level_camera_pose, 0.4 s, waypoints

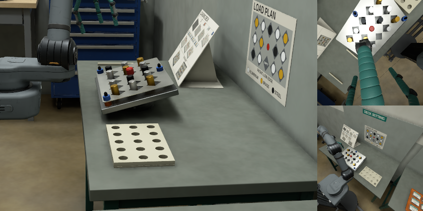R -199 390 1958, 26 96 4, 5 3 -100, 128. Base. Camera 1483, 2 33 94, 100 -5 0
R450598739526596504505503400128 B500500500

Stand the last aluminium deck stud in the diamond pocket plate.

done
